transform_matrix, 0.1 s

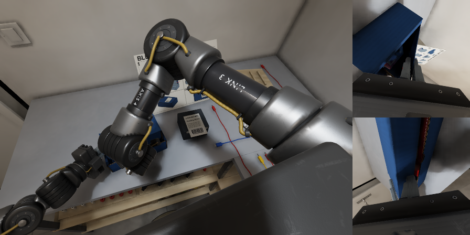R 426 57 110, 55 27 -79, -71 -35 -61, 0. L 486 105 115, 66 -68 -31, 43 1 90, 7. Base. Camera 118 -27 671, 56 -23 -80, -37 -93 0
right matrix: 0.441 -0.711 0.547 0.426 -0.897 -0.347 0.273 0.057 -0.004 -0.612 -0.791 0.110; gripper: 0.000
left matrix: 0.611 0.433 0.663 0.486 0.731 0.013 -0.683 0.105 -0.305 0.901 -0.308 0.115; gripper: 0.007
base: 0.000 0.000 0.000

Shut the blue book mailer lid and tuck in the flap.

right matrix: 0.434 -0.708 0.557 0.424 -0.901 -0.343 0.266 0.055 0.002 -0.617 -0.787 0.095
left matrix: 0.649 0.297 0.701 0.478 0.731 0.011 -0.682 0.104 -0.210 0.955 -0.210 0.097; gripper: 0.000
